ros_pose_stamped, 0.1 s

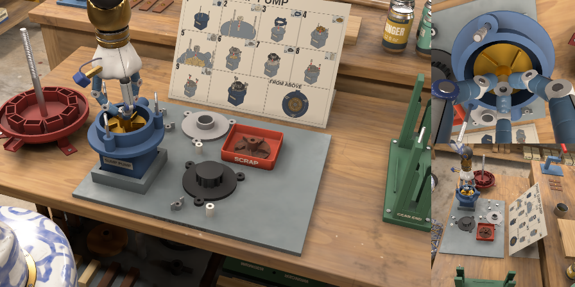R 472 -29 973, 1 0 -100, 70 71 1, 15, tips 0 -16 145, 14 7 145, -13 8 145. Base. Camera -247 -452 1530, 75 24 -62, 31 -95 1
pose: {position: {x: 0.4723, y: -0.0291, z: 0.9732}, orientation: {x: 0.378, y: 0.926, z: 0.002, w: 0.006}}
gripper: {position: 0.0151}
thumb: {thumb_x: 0.0000, thumb_y: -0.0156, thumb_z: 0.1454}
index: {index_x: 0.0141, index_y: 0.0069, index_z: 0.1448}
middle: {middle_x: -0.0129, middle_y: 0.0084, middle_z: 0.1455}
base: {forward: 0.0000, left: 0.0000, turn_left: 0.000}

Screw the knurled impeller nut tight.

pose: {position: {x: 0.4726, y: -0.0291, z: 0.9740}, orientation: {x: 0.585, y: 0.811, z: 0.003, w: 0.004}}
gripper: {position: 0.0002}
thumb: {thumb_x: 0.0000, thumb_y: -0.0021, thumb_z: 0.1389}
index: {index_x: -0.0036, index_y: -0.0008, index_z: 0.1348}
middle: {middle_x: 0.0046, middle_y: -0.0030, middle_z: 0.1349}
